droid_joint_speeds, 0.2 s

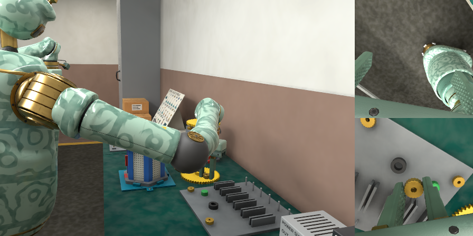R joints 67 48 -52 89 112 -126 -115, 539 -332 119, 0 0 -100, -19 98 0, 25. L joints 149 80 -117 118 156 -134 87, 382 399 323, 0 1 -100, 0 -100 -1, 110. Torso joints 269. Base. Camera -184 -834 487, 74 65 -20, 66 -75 1

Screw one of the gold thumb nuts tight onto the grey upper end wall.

[0.41, -0.53, -0.22, -0.02, 0.32, -0.46, -0.38, 1.00, 0.00, 0.00, 0.00, 0.00, 0.00, 0.00, 0.00, 0.00, 0.000, 0.000, 0.000, 0.00]
